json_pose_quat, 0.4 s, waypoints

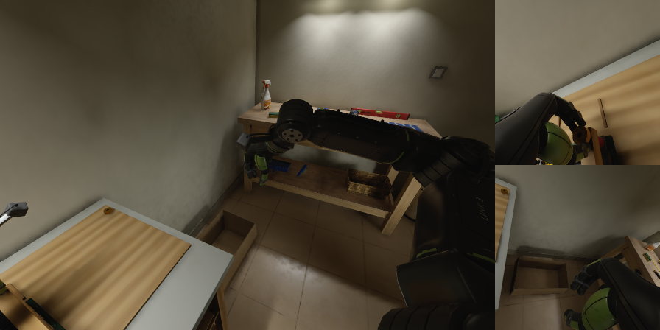R 466 -285 263, -1 0 -100, 100 0 -1, 30, tips 15 24 124, 24 69 125, 6 69 125, -10 40 66, -21 39 59. L 562 344 127, -1 -2 -100, -61 -79 2, 21, tips 15 -28 124, 24 -64 125, 6 -64 125, -10 -43 56, -22 -42 51. Base. Camera 101 -44 586, 73 -42 -54, -50 -87 0
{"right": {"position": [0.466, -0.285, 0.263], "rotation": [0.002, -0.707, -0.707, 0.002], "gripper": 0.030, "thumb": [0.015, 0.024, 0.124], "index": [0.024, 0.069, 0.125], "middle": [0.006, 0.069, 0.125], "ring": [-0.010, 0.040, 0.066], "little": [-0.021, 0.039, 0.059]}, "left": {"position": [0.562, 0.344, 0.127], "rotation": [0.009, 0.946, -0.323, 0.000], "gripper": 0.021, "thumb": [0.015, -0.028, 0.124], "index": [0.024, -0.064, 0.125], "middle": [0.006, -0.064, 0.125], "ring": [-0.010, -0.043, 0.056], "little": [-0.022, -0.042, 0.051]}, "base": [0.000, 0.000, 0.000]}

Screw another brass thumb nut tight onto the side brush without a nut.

{"right": {"position": [0.467, -0.284, 0.262], "rotation": [0.002, -0.707, -0.707, 0.003], "thumb": [0.015, 0.025, 0.124]}, "left": {"position": [0.560, 0.345, 0.125], "rotation": [0.006, 0.946, -0.325, -0.006], "gripper": 0.007, "thumb": [0.015, -0.042, 0.121], "index": [0.023, -0.059, 0.124], "middle": [0.006, -0.057, 0.123], "little": [-0.021, -0.042, 0.051]}, "base": [0.000, -0.001, -0.001]}
